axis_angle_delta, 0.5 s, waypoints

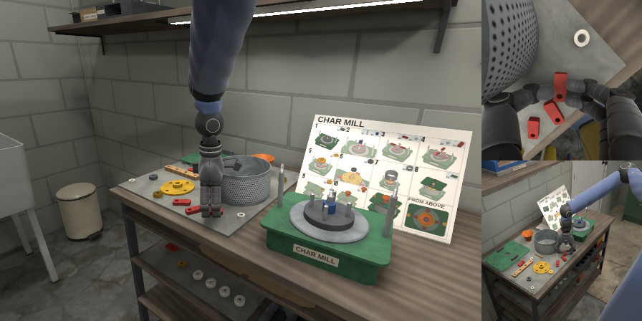R 737 -185 19, 1 0 -100, -64 -77 -1, 16, tips 0 -23 158, 15 16 159, -15 16 159. Base. Camera 351 -758 433, 61 71 -35, 76 -65 1

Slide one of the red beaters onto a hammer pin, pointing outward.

position: 0.0 0.0 1.9; gripper: 0.1; thumb: 0.0 0.7 -0.2; index: 0.0 -0.4 -0.1; middle: 0.0 -0.4 -0.1
base: 0.0 0.0 0.0
